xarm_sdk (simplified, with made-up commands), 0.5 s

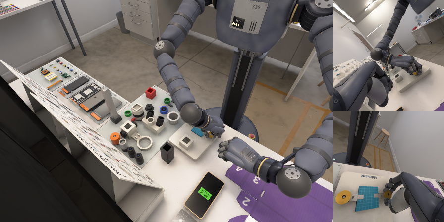R 463 65 40, -1 -1 -100, -80 59 0, 13, tips 10 31 123, 25 56 125, 3 61 126, -10 41 58, -21 40 53. L 571 167 147, -11 -49 -87, 18 85 -50, 0, tips 21 -44 80, 18 -47 124, 6 -44 74, -10 -40 66, -22 -39 60. Base. Camera 942 233 754, -50 -42 -75, -60 80 -5
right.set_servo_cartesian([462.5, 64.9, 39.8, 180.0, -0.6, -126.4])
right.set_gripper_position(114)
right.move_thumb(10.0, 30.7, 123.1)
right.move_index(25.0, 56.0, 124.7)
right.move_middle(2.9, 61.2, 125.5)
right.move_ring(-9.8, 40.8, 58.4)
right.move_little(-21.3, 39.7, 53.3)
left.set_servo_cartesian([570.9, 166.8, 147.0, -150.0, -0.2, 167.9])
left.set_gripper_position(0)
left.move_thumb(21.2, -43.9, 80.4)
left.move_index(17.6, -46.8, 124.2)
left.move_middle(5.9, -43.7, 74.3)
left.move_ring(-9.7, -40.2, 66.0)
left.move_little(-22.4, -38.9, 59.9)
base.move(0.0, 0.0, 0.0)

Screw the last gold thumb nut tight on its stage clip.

right.set_servo_cartesian([464.1, 65.9, 40.2, 180.0, -0.2, -145.4])
right.set_gripper_position(0)
right.move_thumb(21.7, 65.8, 106.9)
right.move_index(20.3, 40.9, 117.3)
right.move_middle(4.6, 37.6, 111.2)
right.move_ring(-9.8, 41.5, 56.8)
right.move_little(-21.4, 40.8, 51.5)
left.set_servo_cartesian([571.4, 167.2, 146.5, -150.0, -0.3, 167.9])
left.move_thumb(21.7, -44.6, 81.1)
left.move_index(17.4, -48.1, 125.0)
left.move_middle(5.9, -43.4, 74.2)
left.move_ring(-9.8, -40.3, 66.2)
left.move_little(-22.2, -39.0, 60.5)
base.move(0.1, 0.0, 0.0)
